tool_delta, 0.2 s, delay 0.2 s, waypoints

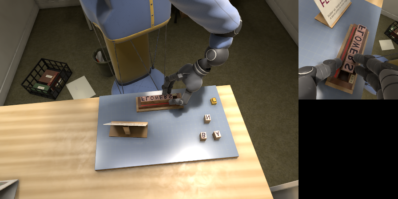R 61 689 442, -55 84 -7, -36 -16 92, 26, tips 0 -26 177, 15 21 177, -15 26 179. Camera 1572, -4 85 53, 100 4 0

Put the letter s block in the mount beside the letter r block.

R501501497500500500506t500498500i500506501m500500500
